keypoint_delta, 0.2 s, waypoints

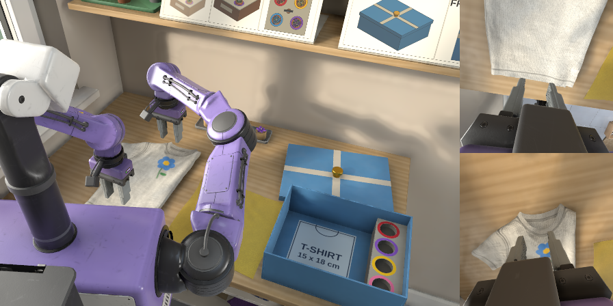R -173 767 1006, 0 100 6, 92 2 -40, 41. L -285 767 749, -3 100 2, 91 4 -40, 41. Base. Camera 841, 1 64 77, 100 -1 0

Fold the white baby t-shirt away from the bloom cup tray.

R464515504509499510509497511 L466514511506499498506502498 B500500500
